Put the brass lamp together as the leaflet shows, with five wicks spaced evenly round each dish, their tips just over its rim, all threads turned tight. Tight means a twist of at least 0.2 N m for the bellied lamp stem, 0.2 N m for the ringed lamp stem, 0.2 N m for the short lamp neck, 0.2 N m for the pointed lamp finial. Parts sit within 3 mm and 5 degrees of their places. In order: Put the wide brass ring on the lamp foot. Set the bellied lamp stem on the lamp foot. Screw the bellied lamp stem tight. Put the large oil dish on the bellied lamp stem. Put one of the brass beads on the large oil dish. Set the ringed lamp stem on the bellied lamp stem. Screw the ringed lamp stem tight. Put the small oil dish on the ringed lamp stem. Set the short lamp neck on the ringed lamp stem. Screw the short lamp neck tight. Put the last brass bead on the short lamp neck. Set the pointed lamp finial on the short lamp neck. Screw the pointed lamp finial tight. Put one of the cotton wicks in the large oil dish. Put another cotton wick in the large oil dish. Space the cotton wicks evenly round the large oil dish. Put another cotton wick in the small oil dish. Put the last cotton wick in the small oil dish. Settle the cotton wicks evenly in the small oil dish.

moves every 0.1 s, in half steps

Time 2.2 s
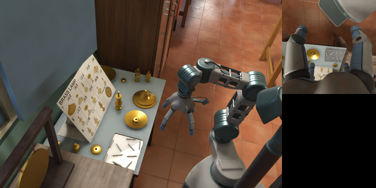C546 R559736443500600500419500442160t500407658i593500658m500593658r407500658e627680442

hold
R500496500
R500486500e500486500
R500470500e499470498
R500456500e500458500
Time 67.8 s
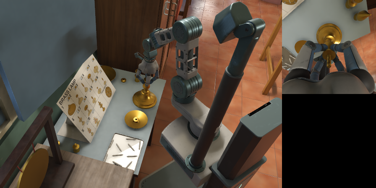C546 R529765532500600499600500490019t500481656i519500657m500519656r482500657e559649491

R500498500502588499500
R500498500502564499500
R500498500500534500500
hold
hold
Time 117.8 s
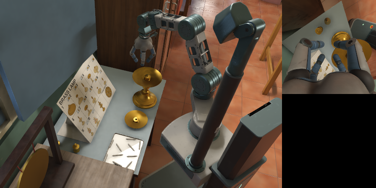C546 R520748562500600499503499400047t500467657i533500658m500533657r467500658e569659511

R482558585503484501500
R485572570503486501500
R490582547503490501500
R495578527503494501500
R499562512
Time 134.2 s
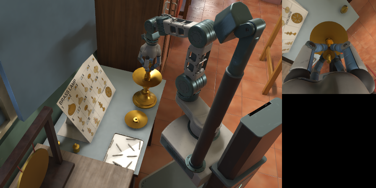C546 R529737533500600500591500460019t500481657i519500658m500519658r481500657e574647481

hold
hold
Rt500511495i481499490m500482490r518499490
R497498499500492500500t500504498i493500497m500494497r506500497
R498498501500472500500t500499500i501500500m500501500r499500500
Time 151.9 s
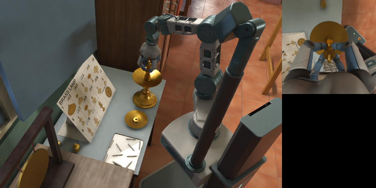C546 R528737532500600500544500410029t500476658i524500658m500524658r476500658e585649494

R500500500500506500500
R500500500500522500500t500506500i494500500m500494500r506500500
R500500500500544500500t500502499i498500499m500498499r501500499
R500502500500574500500t500508496i489500494m500489494r510500495e503502501
R502502499500602500500t500513493i480500489m500480489r519500490
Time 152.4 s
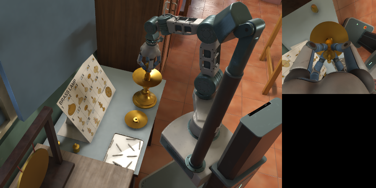C546 R528737533500600500502500400020t500481658i520500658m500520658r481500657e585649494

R502500499500614500500t500517490i474500485m500474485r524500486
R499500498500618500500t500516491i475500486m500475486
R501498497500618500500r523500487
R501498497500616500500
R499498498500616500500
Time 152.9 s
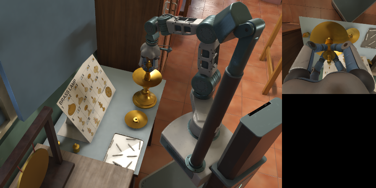C546 R528738533500600501413500451019t500481657i520500657m500519657r482500657e584649493

R499498498500618500500
R499498498500618500500
R499498498500616500500
R499498498500616500500e499498498
R499498498498616501500
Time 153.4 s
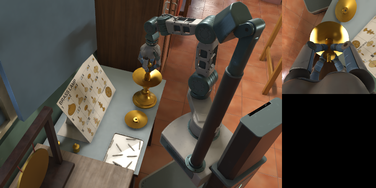C546 R529738533500600500417500555019t500481657i520500657m500519657r482500657e583648491

R499498498499616503500
R499498498500618500500
R499498498500618500500
R497498499500616500500
R497498499500616500500
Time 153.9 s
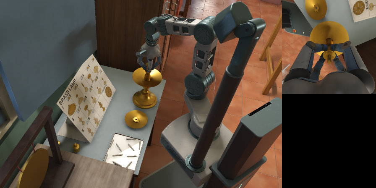C546 R529738533500600500510500600019t500481657i520500657m500519657r482500657e581648489

R497498499500618500500
R497498499501618502500
R498498501501616502500
R498498501500616500500
R498498501500616500500e490500489
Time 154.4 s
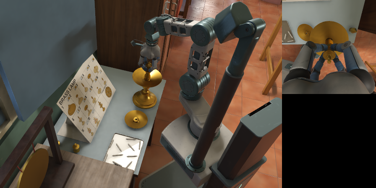C546 R529738532500600500593500537019t500481657i520500657m500519657r482500657e577647485

R500498500500604500500
R500498500500588500500
R500498500500574500500
R500498500502562499500
R500498500502546499500
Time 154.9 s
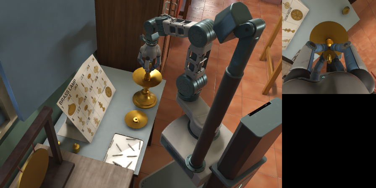C546 R528738532501600500594500467019t500481657i520500657m500519657r482500657e574647483

R500498500500534500500
R500498500501520502500
hold
hold
Rt500511495i482500491m501481490r517500491
Rt500504498i494500497m500493497r506500497
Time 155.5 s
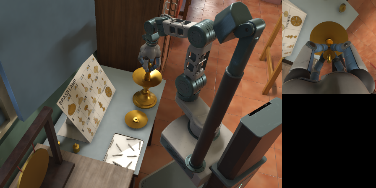C546 R528738532500600501590500457019t500481657i520500657m500519658r482500657e574647482

Rt500499500i501500500m500501500r499500500
Rt500497500i503500500m500503500r497500500
Rt500495500i505500500m500505500r495500500
Rt500483499i517500499m500517499r483500499
Rt500474500i526500500m500527499r473500500
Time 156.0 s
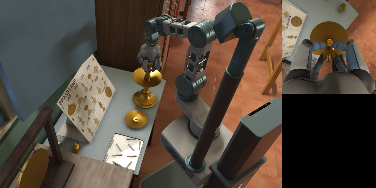C546 R528738533500600501590500456044t500468657i531500657m500531658r470500657e574647482

Rt500470501i534500500m500534500r466500500
Rt500465500i536500500m500537500r463500500
Rt500466500i535500500m500535500r464500500
hold
hold
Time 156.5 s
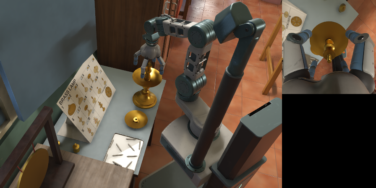C546 R528738532500600501590500456140t500420658i579500658m500579658r421500658e574647482

hold
hold
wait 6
R500496500
R500474500
R499450498500498500500
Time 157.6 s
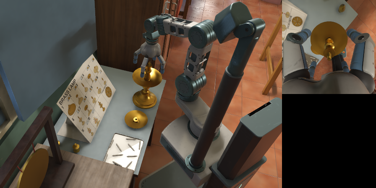C546 R528734533500600501590501456143t500419658i581500658m500581658r419500658e574647481

R496430491500492500500
R492424479499484498500e518500487
R480442454499464498500
R471470432497444499500
R467502416497430499500
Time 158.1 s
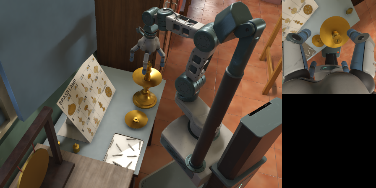C546 R523720521500600500599500487143t500419658i581500658m500581658r419500658e579648476

R473528413500426500500
R483550419500424500500
R489566423497424499500
R483568421497422499500
R475564423498420501500
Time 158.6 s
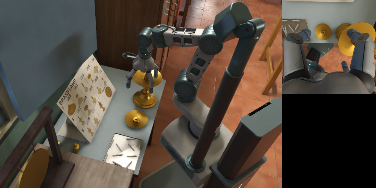C546 R518735499501600500582499557143t500419658i581500658m500581658r418500658e582648474

R474568435499434503500
R481580453498452501500
R490592476500474500500e450494525
R496602491e438496537
R501608502e428504540
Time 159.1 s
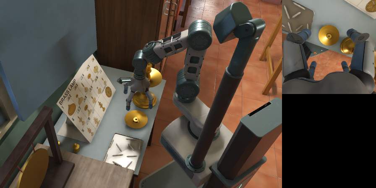C546 R515760490501600501561499579143t500419658i581500658m500581658r418500658e570647479

R502608504e420516537
R501608502e418528532
R501602502e419540526
R501582502499502503500e438540519
R499558503e460532513
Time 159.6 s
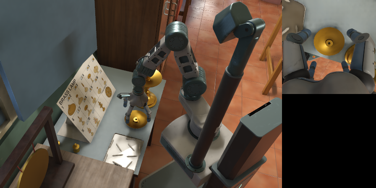C546 R515785490501600500561499579143t500419658i581500658m500581658r418500658e549655486

R499530503e481516507
Re495504503
hold
hold
hold
R501516502
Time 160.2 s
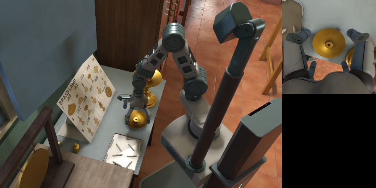C546 R515787490500600500562500579143t500419658i581500658m500581658r418500658e546657487

R501530502
R500538500
R500538500
R500534500
R500528500
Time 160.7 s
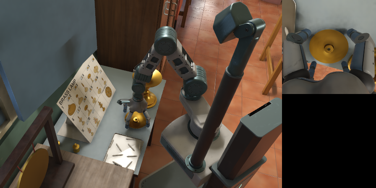C546 R515797491500600500562500579143t500419658i581500658m500581658r418500658e538663488

R500516500
hold
hold
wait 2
Rt500505500i496500500m500496500r505500500
hold
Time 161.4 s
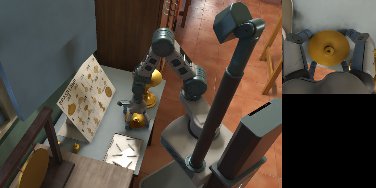C546 R515799491500600500562500579139t500422658i579500658m500579658r421500658e536665488

Rt500505500m500496500
Rt500505500i497500500m500496500r504500500
Rt500505500i497500500m500496500r505500500
Rt500505500i497500500m500496500
Rt500499500i497500500m500496500r499500500
Ri496500500m500501500r499500500
hold
Rt500501500i501500500m500499500
Rt500507501i492500501m500490501r510500501
Rt500513501i482500501m500480501r519500501
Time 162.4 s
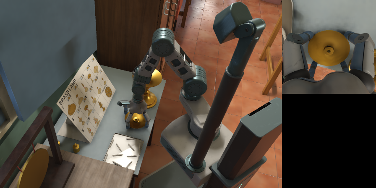C546 R515799491500600500562500579127t500427658i572500658m500573658r426500658e536665488

Rt500517500i475500500m500474500r526500500
Rt500516500
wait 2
R500498500
R500496500
R500492500
R500488500
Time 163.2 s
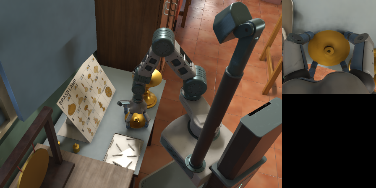C546 R515798491500600500562500579125t500428657i571500658m500573658r427500658e536664488

R500478500500498500500
R497464499500494500500
R488440499500482500500
R474418497500464500500
R468404498500450500500
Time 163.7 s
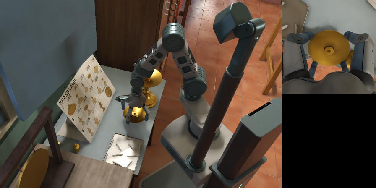C546 R511784490500600500545500589125t500428657i571500658m500573658r427500658e546657486

R467396501500446500500
R475394508500450500500
R486394518499454498500
R499394530499460498500
R509394536500464500500
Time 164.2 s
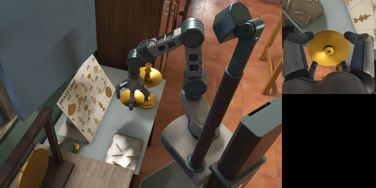C546 R508756495500600500504500600125t500428657i571500658m500573658r427500658e564649485

R513394540500468500500
R515396544500470500500
R519400547499468498500
R522404549499466498500
R527416556502464499500
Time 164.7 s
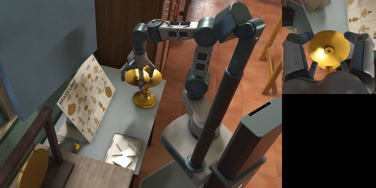C546 R513730507500600500472500596125t500428657i571500658m500573658r427500658e579648486

R535432565502460499500
R543448574500456500500
R552462583500452500500
R552474579502454499500
R544482567502460499500
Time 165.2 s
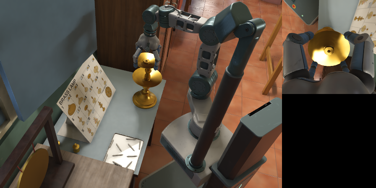C546 R525719527500600500436500576125t500428657i571500658m500573658r427500658e586648488

R531492549502472499500
R519502529502484499500
R508508512
R501504502500498500500
R500498500500500500500
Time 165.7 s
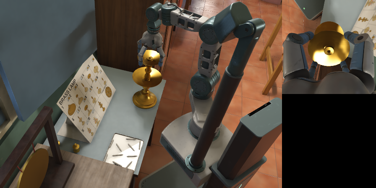C546 R529720533500600500427500569125t500428657i571500658m500573658r427500658e587648490

hold
hold
hold
R499500498
R496502497502500499500
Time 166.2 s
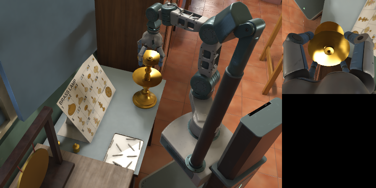C546 R529720533500600500427500569125t500428657i571500658m500573658r427500658e587648490

R496504497
R499506498
R500508500
R500508500
R500508500
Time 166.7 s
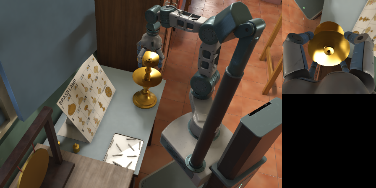C546 R528723532500600501427500569125t500428657i571500658m500573658r427500658e586648490

R500496500
hold
hold
hold
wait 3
R501494497m501476500
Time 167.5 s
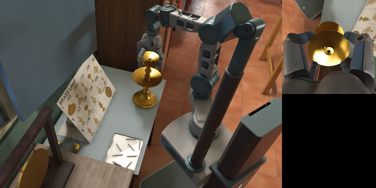C546 R528722532500600501427500569125t500428657i571500658m500573658r427500658e586648490

R503492496m501476500
R504496498m501476500
R502502499m501476500
R500506500m501476500
R500508500m501476500
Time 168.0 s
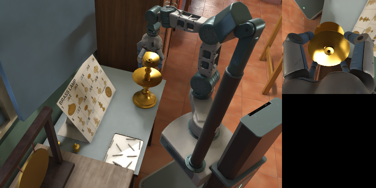C546 R528723532500600501427500569125t500428657i571500658m500573658r427500658e586648490

R502508499m501475500
R502508499m501476500
R502508499m501476500
R499508498i477501500m501476500
R499506498i477501500m501475500
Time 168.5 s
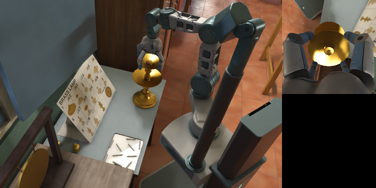C546 R528726532500600501428500569125t500428657i571500658m500573658r427500658e586648490

R500506500i477501500m502475500
R502508499i477501500m502476500r524501501
R502508499i477501500m502476500r524501501
R500508500i477501500m502475500r524501501
R500506500i477501500m502475500
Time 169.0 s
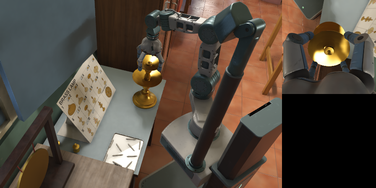C546 R529729532500600501427499569125t500428657i571500658m500573658r427500658e586648491

R500496500i477501500m502476500r524501500
Ri477501500m502476500r524501500
Ri477501500m502475500r524501500
Ri477501500m502475500r524501500
Ri477501500m502475500r524501500
Ri477501500m502475500r524501500
R500500500t500513501i481501500m501479500r520501501
Rt500505501i492500501m501491501r508500501
Rt500499500i501500500m500501500r499500500
Rt500497500i503500500m500503500r497500500
Rt500496500i504500500m500504500r496500500
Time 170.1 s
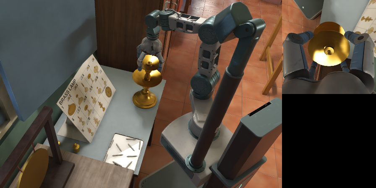C546 R529728532500600501428500569130t500426657i573500658m500575658r425500658e586648491

Rt500492500i507500500m500507500r493500500
Rt500494500m500505500r495500500
Rt500497500r498500500
hold
hold
hold
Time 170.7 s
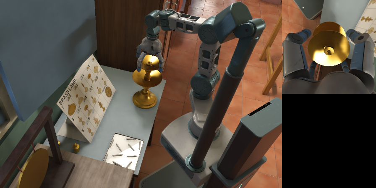C546 R529729532500600501427500569142t500419658i580500658m500580658r419500658e586648491

R502488499
R502476499
R499470498
R500472500
R500482500
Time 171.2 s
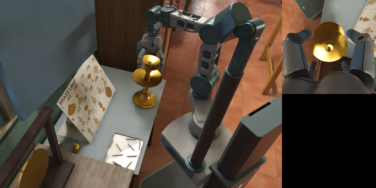C546 R529722532500600501427500569142t500419658i580500658m500580658r420500658e587648490

hold
R500498500
hold
Rt500503500i498500500m500498500r502500500
Rt500512500i490500500m500489500r511500500
hold
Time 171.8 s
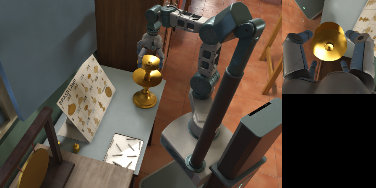C546 R529722532500600501427500569128t500427658i575500658m500575658r425500658e587648490

Rt500504500i491500500m500491500r509500500
Rt500502500i497500500m500497500r504500500
Rt500501500i501500500m500501500r499500500
Rt500506500i495500500m500494500r506500500
Rt500501500i499500500m500498500r502500500
Rt500507500i489500500m500489500r511500500
